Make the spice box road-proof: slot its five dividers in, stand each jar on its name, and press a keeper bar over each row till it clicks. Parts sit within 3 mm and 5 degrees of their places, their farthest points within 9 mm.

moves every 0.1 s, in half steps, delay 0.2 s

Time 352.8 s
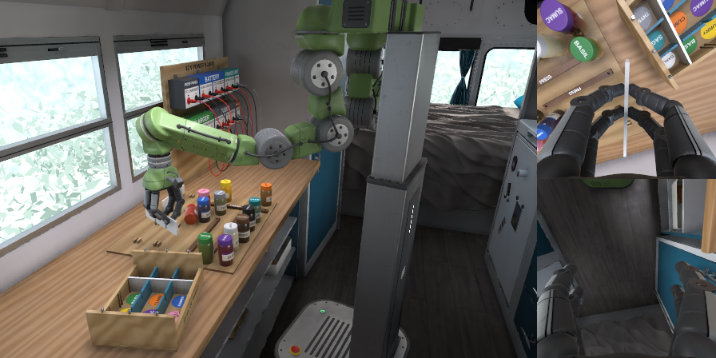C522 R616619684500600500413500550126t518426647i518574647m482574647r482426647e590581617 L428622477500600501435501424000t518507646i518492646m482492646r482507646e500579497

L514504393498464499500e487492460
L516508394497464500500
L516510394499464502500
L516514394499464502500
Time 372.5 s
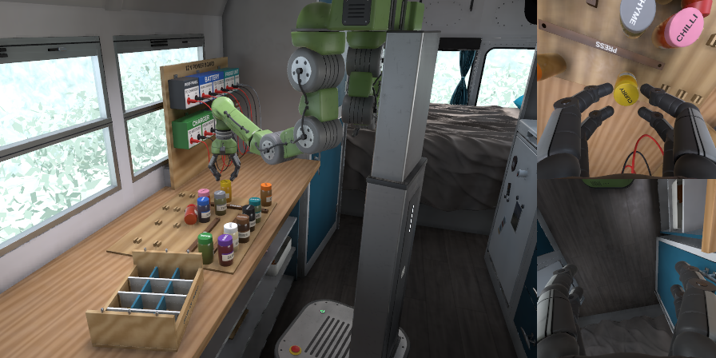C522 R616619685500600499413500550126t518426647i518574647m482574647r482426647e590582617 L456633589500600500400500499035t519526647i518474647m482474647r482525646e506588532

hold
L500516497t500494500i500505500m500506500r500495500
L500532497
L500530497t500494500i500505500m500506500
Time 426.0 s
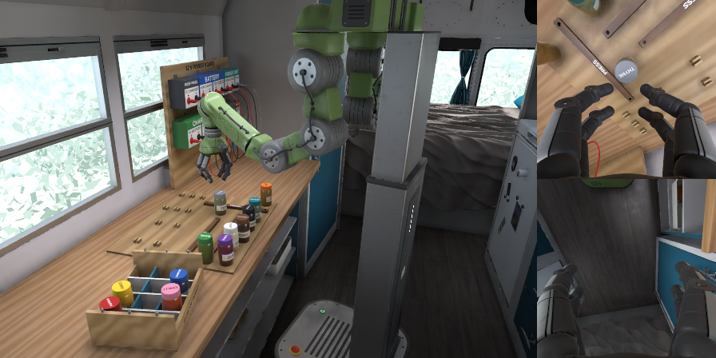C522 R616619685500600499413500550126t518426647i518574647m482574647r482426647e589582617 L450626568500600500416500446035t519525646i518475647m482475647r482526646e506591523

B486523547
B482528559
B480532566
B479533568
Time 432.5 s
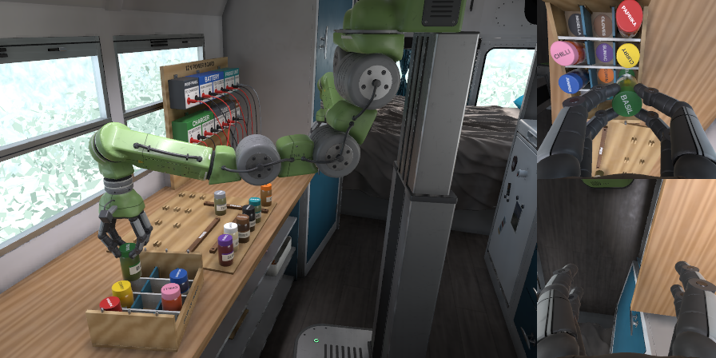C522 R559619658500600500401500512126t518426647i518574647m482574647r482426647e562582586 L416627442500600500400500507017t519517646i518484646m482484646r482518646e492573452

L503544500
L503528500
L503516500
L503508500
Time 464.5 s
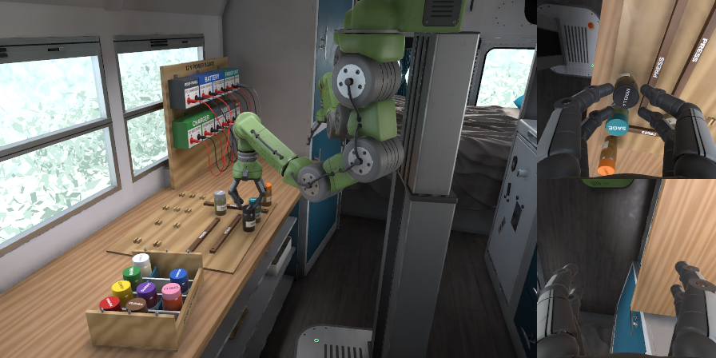C522 R560619658500600500401500512126t518426647i518574647m482574647r482426647e562583586 L481637532500600500400500507031t518524646i518477646m482477646r482523646e532595478

L501508498t500497500i500504500m500504500r500496500
Lt500497500i500504500r500496500
Lt500497500i500499500m500499500r500501500
Lt500497501i500499500
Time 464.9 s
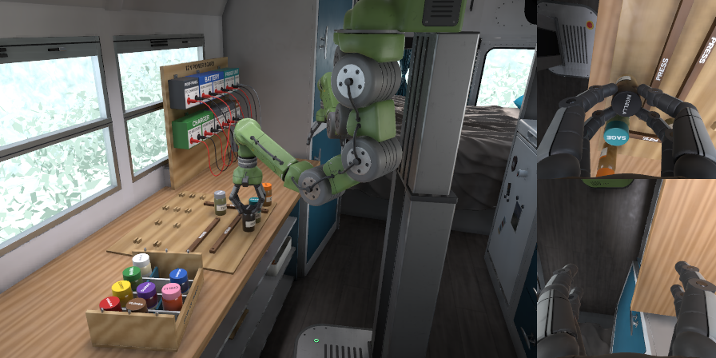C522 R560619658500600500401500512126t518426647i518574647m482574647r482426647e562583586 L481640532500600500400500507024t518521646i518481647m482480646r482520646e532596478

Lt500495499i500510497m500509497r500491497
L503496497t500490496i500520492m500519493r500481493
L501474496t500490495i500521492m500520493r500481493
L498450490i500518493m500517494
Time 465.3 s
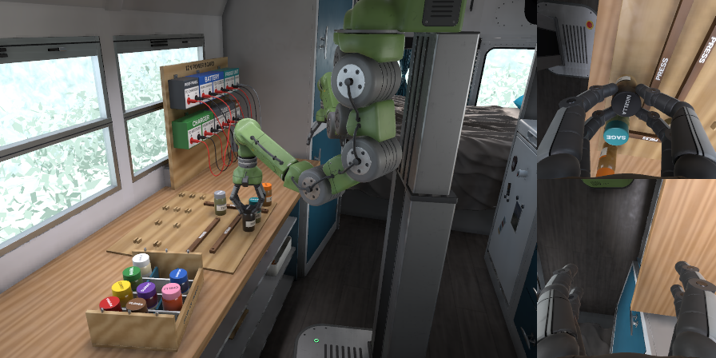C522 R560619658500600500401500512126t518426647i518574647m482574647r482426647e562583586 L481640532500600500400500507019t518518646i518483646m482482646r482519646e532596478

L490432472t500489496i500518493m500517494r500480493
L480422453t500488495i500519492m500518493r500479491
L469428433t500486495i500521491m500520492r500476490
L460442418498502499500t500485494i500523489m500522490r500474489
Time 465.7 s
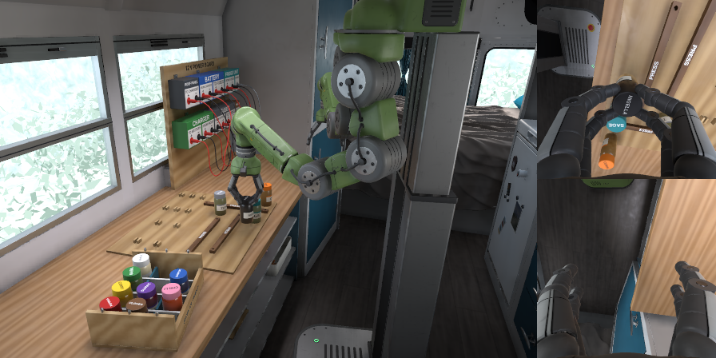C522 R560619658500600499401500512126t518426647i518574647m482574647r482426647e562583586 L478626527500600501400500507018t519518645i518484646m482483646r482519646e532589476

L459456411
L457466407
L456476401t499487494i500524489m500523490
L458482399
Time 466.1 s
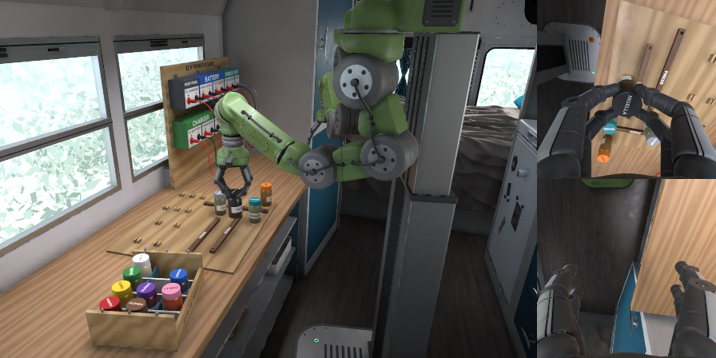C522 R560619658500600499401500512126t518426647i518574647m482574647r482426647e562583586 L469616508501600501400500508016t519517645i518484645m482483645r482518646e531580471

L461488399
L462490398
L463494396
L463496396
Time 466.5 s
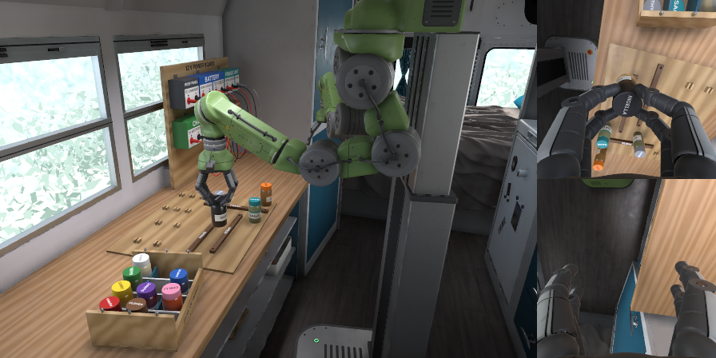C522 R560619658500600499401500512126t518426647i518574647m482574647r482426647e562583586 L460613487501600501400501508016t519517645i518484645m482483645r482518646e529576465

L466498396
L469498396
L472498396
L473498394
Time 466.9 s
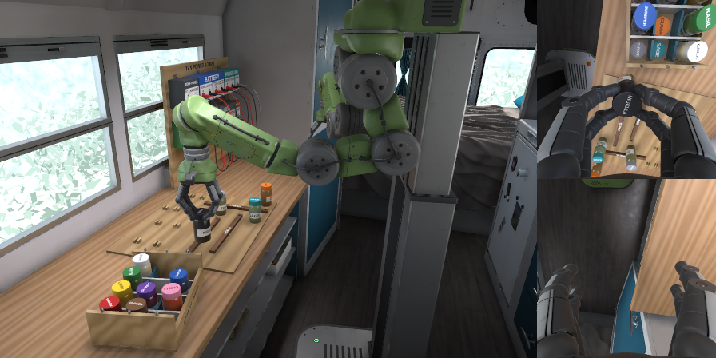C522 R559619658500600499401500512126t518426647i518574647m482574647r482426647e562583586 L453613464501600501400501508016t519517645i518484645m482483645r482518646e525575461

L476500394
L479500394
L481500394
L481500394
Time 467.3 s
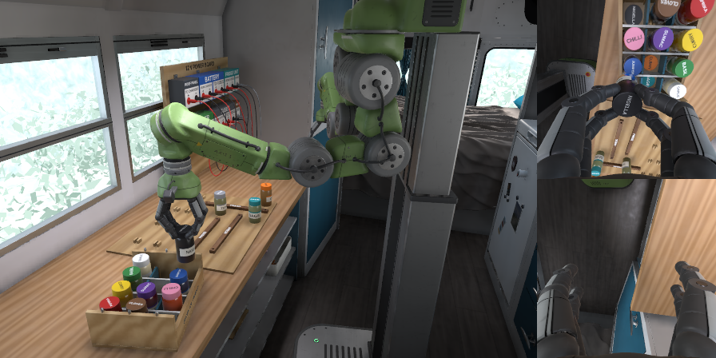C522 R559619658500600500401500512126t518426647i518574647m482574647r482426647e562583586 L447613441501600501400501508016t519517645i518484645m482483645r482518646e519573454

L485500396i501523490m501522490r501474488
L488500404
L492504424
L494504447
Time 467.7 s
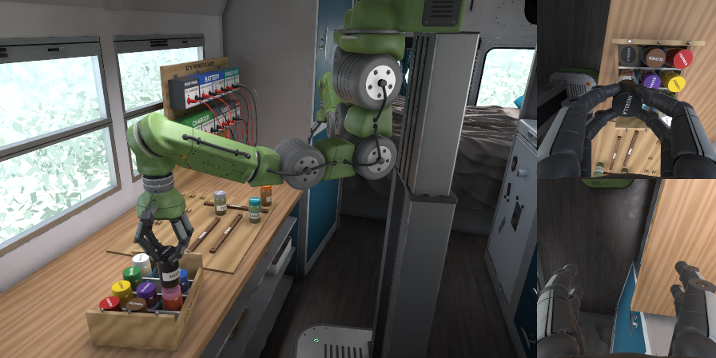C522 R559619658500600500401500512126t518426647i518574647m482574647r482426647e562583586 L443614419501600501400501508016t519517645i518484645m482483645r482518646e512571445

L498502472
hold
hold
L502498501
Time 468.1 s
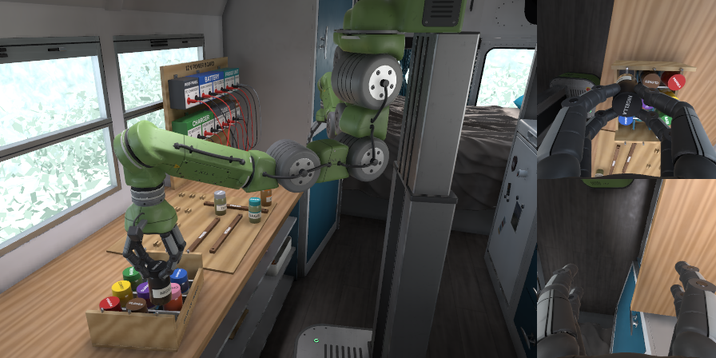C522 R559619658500600500401500512126t518426647i518574647m482574647r482426647e562583586 L442615412501600500400501508016t519517645i518484645m482483645r482518646e510570442

L500502500
L500520500502500501500
L503540500505500504500e508520499
L504560498
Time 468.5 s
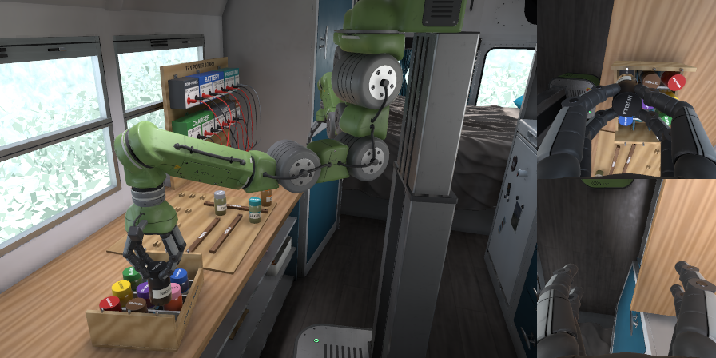C522 R560619658500600500401500512126t518426647i518574647m482574647r482426647e562583586 L442617412500600500400500508016t519517645i518484645m482483645r482518646e510572442

L501572498
L500572500
L502560501
L503544500
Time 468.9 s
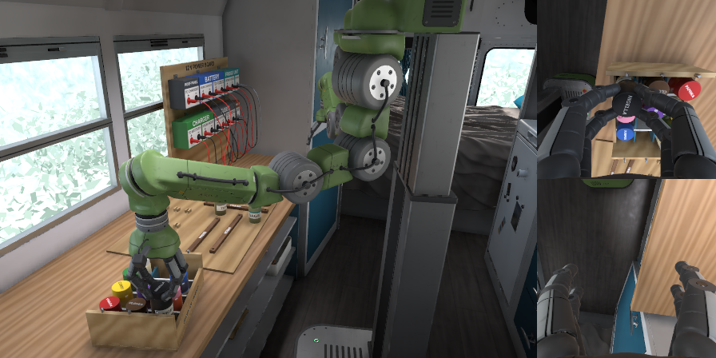C522 R560619658500600500401500512126t518426647i518574647m482574647r482426647e562583586 L442631412499600502400499508016t519517645i518484646m482483645r482518646e512579442

L503530500
L501516498i501523490m501522490r501474488
L501508498i501523490m501522490r501474488
L501502498i501523490m501522490r501474488
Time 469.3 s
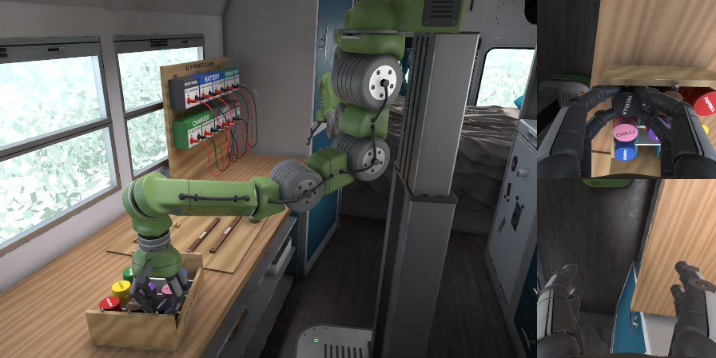C522 R560619658500600500401500512126t518426647i518574647m482574647r482426647e562583586 L442639412499600502400499508016t519517645i518484646m482483645r482518646e513583443

Li501523490m501522490r501474488
Li501523490m501522490r501474488
Li501523490m501522490r501474488
Li501523490m501522490r501474488
Li502523490m502522490r501474488
L504502498500500497500i502523490m502522490r502474488
Li502523490m502522490r502474488
L504504498i502522490m502522490r502474488
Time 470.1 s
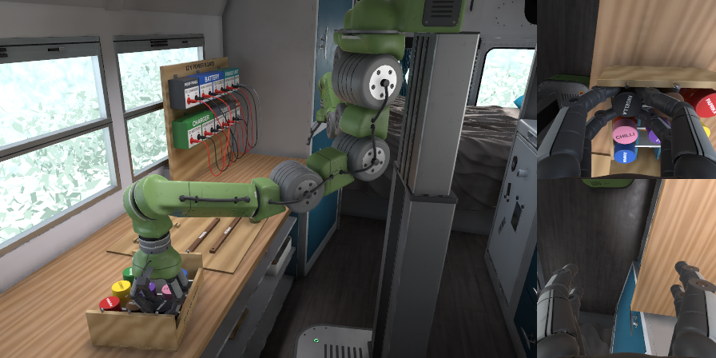C522 R560619658500600500401500512126t518426647i518574647m482574647r482426647e562583586 L442639412499600502400499508016t519517645i518484645m482483645r482518646e512582442

Li502522490m502522490r502474488
Li502522490m502522490r502474488
Li502522490m502522490r502474488
Li502522490m502522490r502474488
Lt499490496i501517493m501517493r501480492
Lt500497499i500506498m500506498r500493498
Lt500501500i500499500m500499500r500501500
Lt500501500i500499500m500499500r500501500
Lt500501500i500498500m500498500r500501500
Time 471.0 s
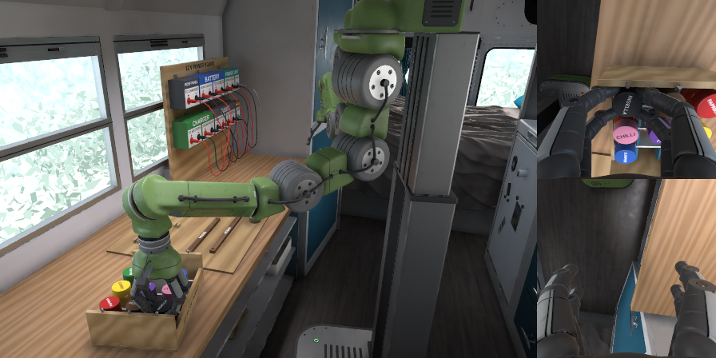C522 R560619658500600500401500512126t518426647i518574647m482574647r482426647e562583586 L442639412500600502400500508020t519519645i518483646m482482646r482520646e512582442

Lt500502500i500498500m500498500r500501500
Lt500504500i500496500m500496500r500503500
Lt500504500i500496500m500496500r500503500
Lt500503500i500496500r500503500
Lt500502500i500499500m500499500
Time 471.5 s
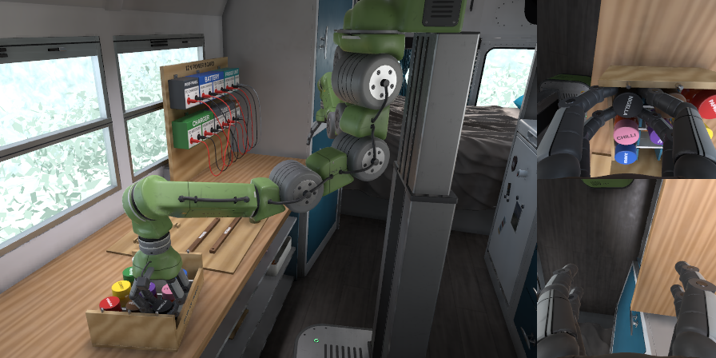C522 R559619658500600500401500512126t518426647i518574647m482574647r482426647e562583586 L443640412500600502400500508027t519522645i518479646m482478646r482523646e513583443

L501496498
L501482498
L500468503
L503458524r500499500
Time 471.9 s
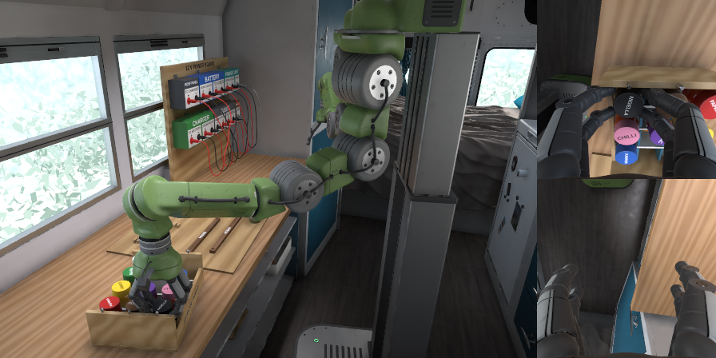C522 R559619658500600500401500512126t518426647i518574647m482574647r482426647e562583586 L443639412500600502400500508030t519524645i518478646m482477646r482525646e513582443

L509454548t500499500i500498500
L514462576t500500501i500497501m500499501r500500501
L517474600t499501501m500498501
L519482609i500498501
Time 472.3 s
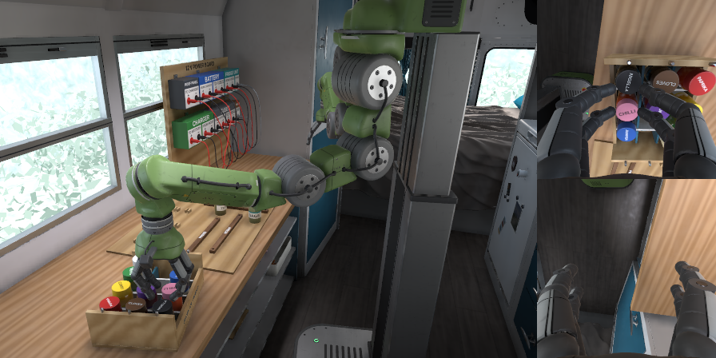C522 R560619658500600500401500512126t518426647i518574647m482574647r482426647e562583586 L444630422500600501400499508030t519524645i518477646m482477646r482524646e516580447

L522488609r500501500
L524492609i500499500m500499500
L526494607
L528496607500500500500t500501500
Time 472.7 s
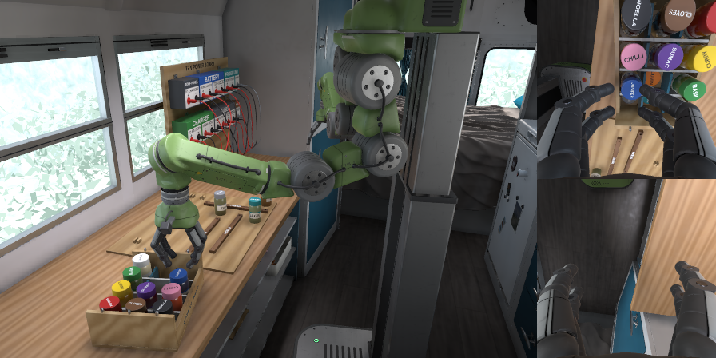C522 R560619658500600500401500512126t518426647i518574647m482574647r482426647e562583586 L448627446500600501400499508033t518525646i518475647m482475647r482525647e523582456

L530498609
L533500606
L534500604
L537500604
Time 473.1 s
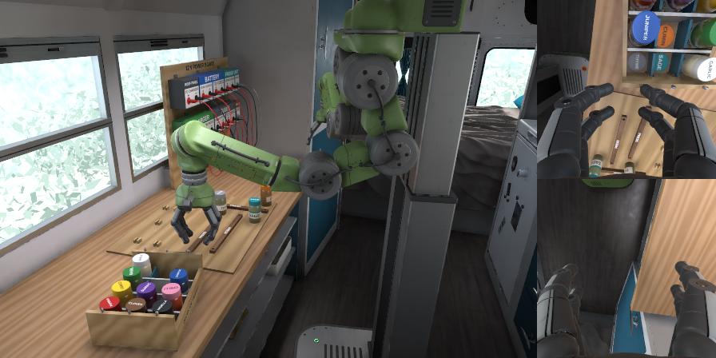C522 R560619658500600500401500512126t518426647i518574647m482574647r482426647e562583586 L454626469499600500400499508035t518525646i518475647m482475647r482526647e529583462

L538500605
L540502604
L540500604
L541502602
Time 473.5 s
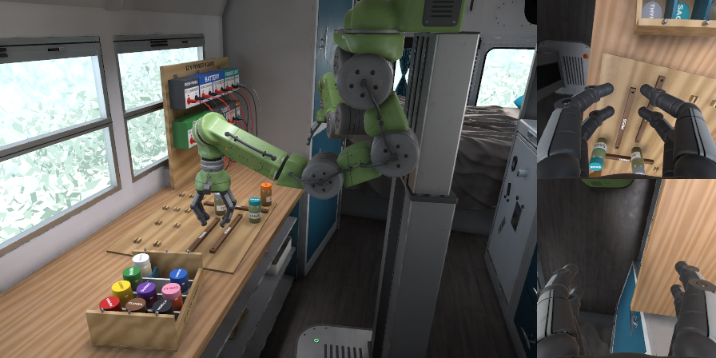C522 R560619658500600500401500512126t518426647i518574647m482574647r482426647e562583586 L462626493499600500400499507035t518526646i518475647m482475647r482526647e532585466

L542502601
L544502599
L545504600
L545508600500500500500
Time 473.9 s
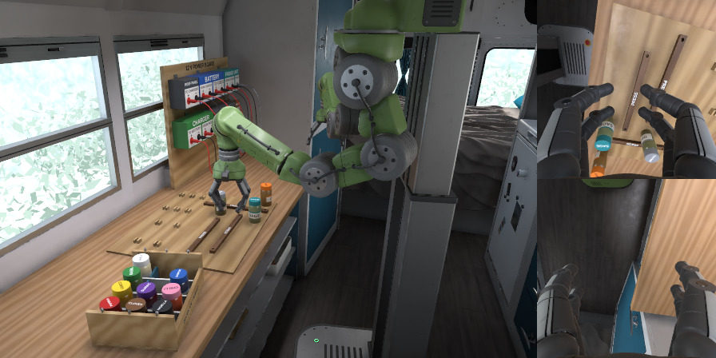C522 R560619658500600500401500512126t518426647i518574647m482574647r482426647e562583586 L471627515499600500400499507035t518526646i518475647m482475647r482526647e532587472

L546508599
L546512596e493500544
L541518589
L530524563
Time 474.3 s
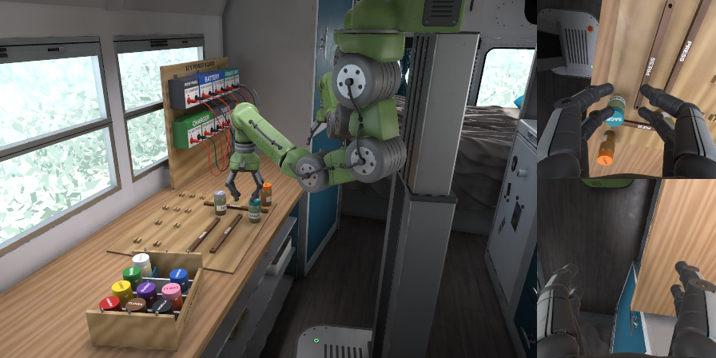C522 R560619658500600500401500512126t518426647i518574647m482574647r482426647e562583586 L481629537499600499400499507035t518526646i518475647m482475647r482526647e530587482

L518528537
L510518516
L503504503
hold
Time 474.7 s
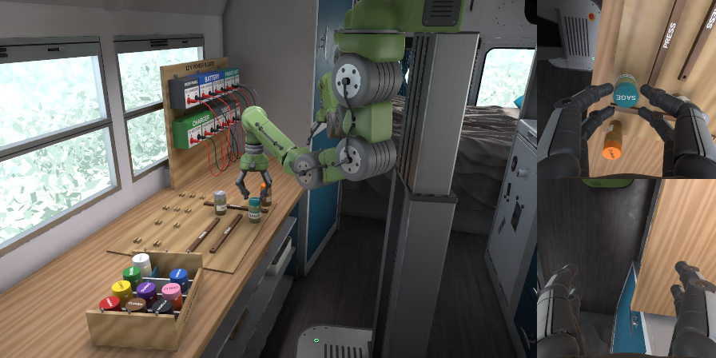C522 R560619658500600500401500512126t518426647i518574647m482574647r482426647e562583586 L486634547499600499400499507035t518526646i518475647m482475647r482526647e530589487

hold
L500514497501500498500t500498500i500503500m500503500r500497500
L498528499t500496500i500505500m500505500r500495500
L501526498i500505500m500505500r500495500
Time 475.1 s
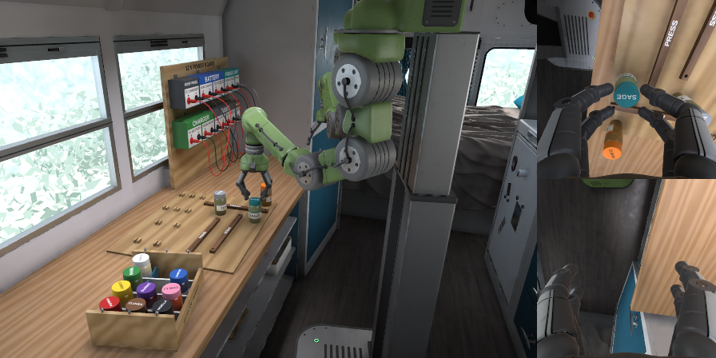C522 R560619658500600500401500512126t518426647i518574647m482574647r482426647e562583586 L486635547500600500400500508034t518525646i518475647m482475647r482525647e530590487

L501516498t500496500i500505500m500505500r500495500
L503508497t500496500i500505500m500505500r500495500
Lt500496500i500501500m500505500r500495500
Lt500498500i500504499m500504499r500495499
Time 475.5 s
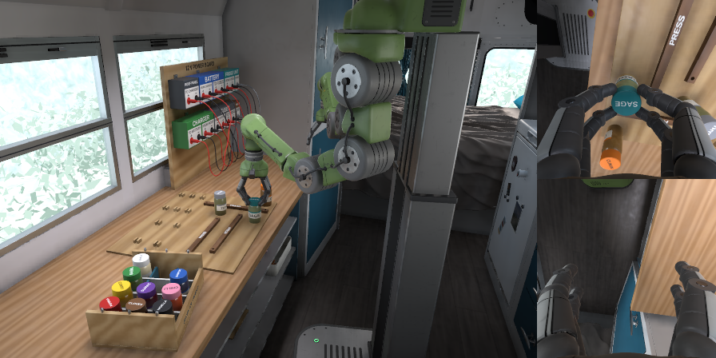C522 R560619658500600500401500512126t518426647i518574647m482574647r482426647e562583586 L486640547500600500400500507024t518521646i518480647m482481647r482520647e530592486

Lt500492497i500514495m500514495r500485495
Lt500485493i500524489m500523489r500476489
L501496498t500488496i500518493m500518493r500481492
L500474497t500489496
L497446492m500517493
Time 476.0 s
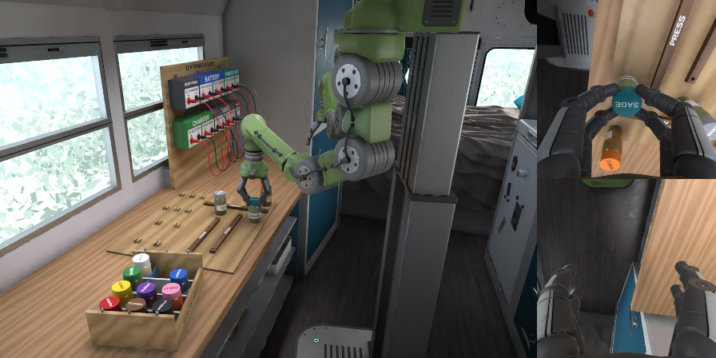C522 R560619658500600500401500512126t518426647i518574647m482574647r482426647e562583586 L486640547500600500400500507019t518518646i518483646m482483646r482517646e530592486

L487424475t500488495i500519492m500518492r500480491
L477412456t500487495i500520492m500520492r500479491
L466420439t500485494i500523490m500522490r500476489
L456436422500500500500t500485493i500524489m500524489r500475488
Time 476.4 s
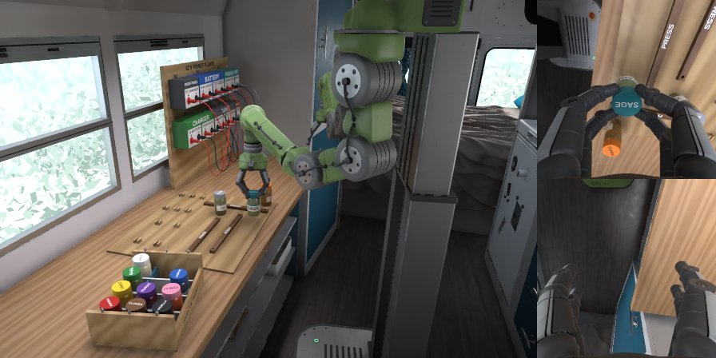C522 R560619658500600499401500512126t518426647i518574647m482574647r482426647e562583586 L483628544500600500400500507019t519518646i518483646m482483646r482517646e529585485

L449452410
L445464404
L444476403
L444484403
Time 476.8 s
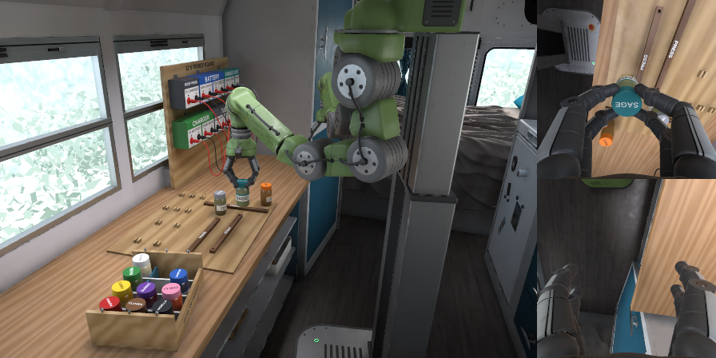C522 R560619658500600499401500512126t518426647i518574647m482574647r482426647e562583586 L474615527500600501400500507018t519517645i518483646m482484646r482517646e528578477

L444490400
L444494400
L444496400
L444498400
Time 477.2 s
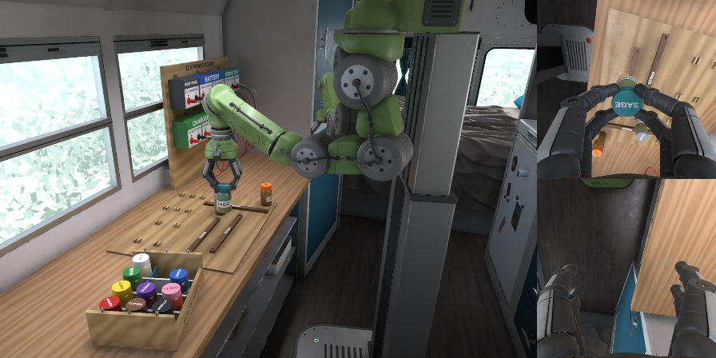C522 R560619658500600499401500512126t518426647i518574647m482574647r482426647e562583586 L461612506500600501400500507018t519517645i518483646m482484646r482517646e525574471

L444500400
L445502402
L445502402
L445502402e460486473
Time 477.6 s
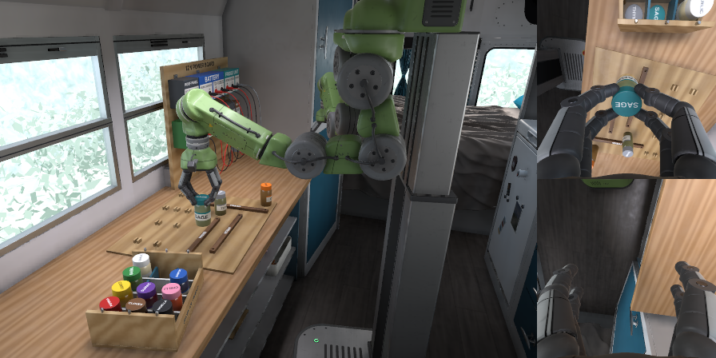C522 R559619658500600499401500512126t518426647i518574647m482574647r482426647e562583586 L448612485501600501400501507018t519517645i518483646m482484646r482517646e518573466

L445504404e458484472
L449506410e458488472
L460512430e466496478
L473512452
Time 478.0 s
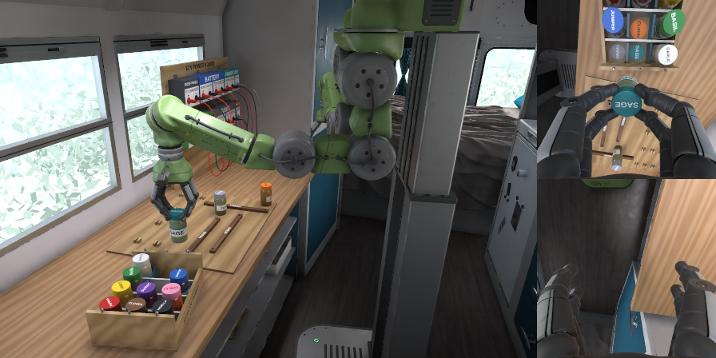C522 R560619658500600499401500512126t518426647i518574647m482574647r482426647e562583586 L436613464501600501400501507018t519517645i518483646m482484646r482517646e509570460

L487508475
L498500493
hold
hold
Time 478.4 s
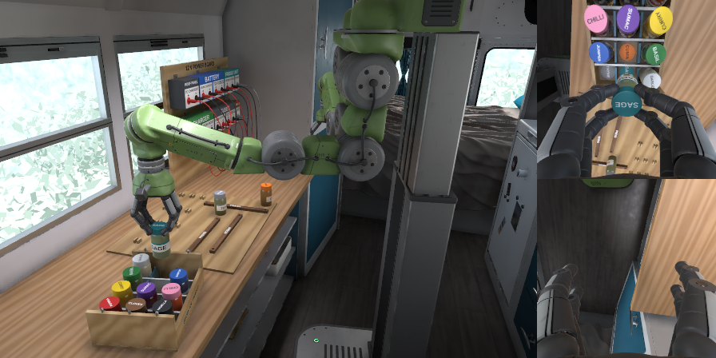C522 R559619658500600500401500512126t518426647i518574647m482574647r482426647e562583586 L431616455501600501400501508018t519517645i518483646m482484646r482517646e506570458

hold
hold
L503516497t499486494i501524489m501524489r501475488
L503536497i501524489m501524489r501475488
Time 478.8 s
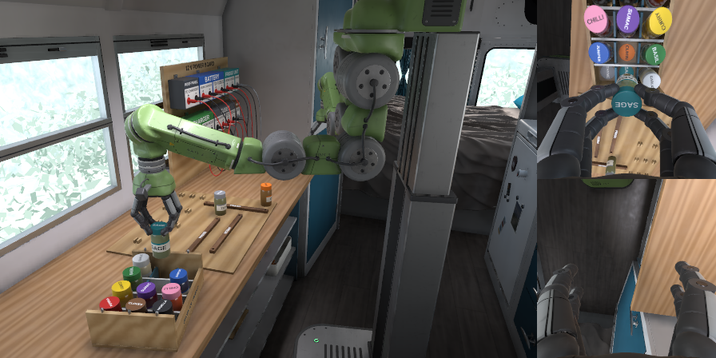C522 R560619658500600500401500512126t518426647i518574647m482574647r482426647e562583586 L431616456500600500400500507018t519517645i518483646m482484646r482517646e506570458

L504558498i501524489m501524489r501475488
L503572500i501524489m501524489r501475488
L501572498i502524489m502524489r501475488
L501560498i502524489m502524489r502475488
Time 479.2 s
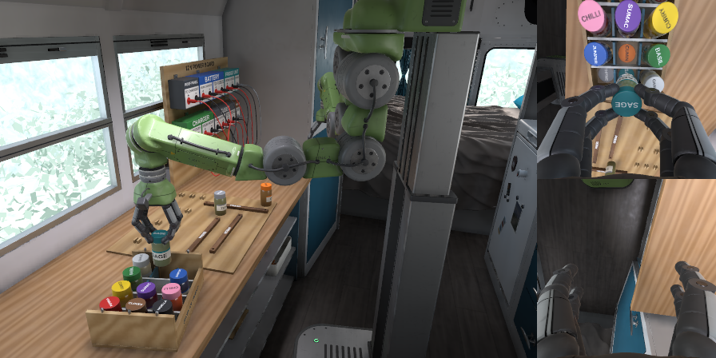C522 R560619658500600500401500512126t518426647i518574647m482574647r482426647e562583586 L431625455500600500400500507018t519517645i518483646m482484646r482517646e507576458

L501544498i502524489m502524489r502475488
L503528500i502524489m502524489r502475488
L503516500i502524489m502524489r502475488
L501510498i502524489m502524489r502475488
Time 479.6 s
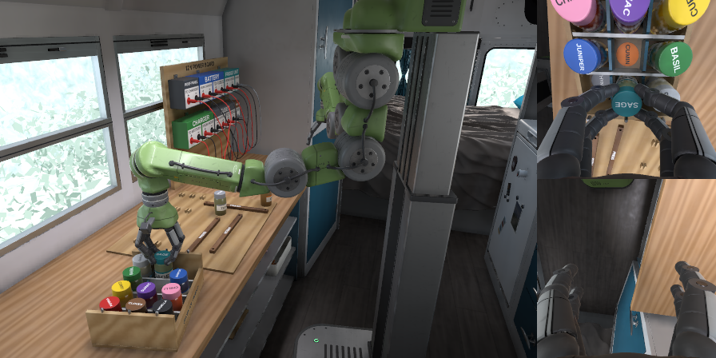C522 R559619658500600500401500512126t518426647i518574647m482574647r482426647e562583586 L431638455500600500400500507018t519517645i518483646m482484646r482517646e508581458

Li502524489m502524489r502475488
Li502524489m502524489r502475488
Lt499486494i502524489m502524489r502475488
Li502524489m502524489r502475488
